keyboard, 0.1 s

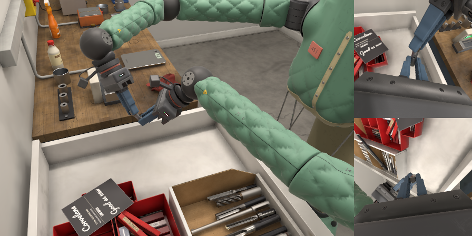R -133 512 652, 43 84 -35, -55 54 63, 17. L -100 539 645, -73 67 11, 14 0 99, 14. Camera 748, 0 64 77, 100 0 0

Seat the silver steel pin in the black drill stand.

R> x16 L> z27
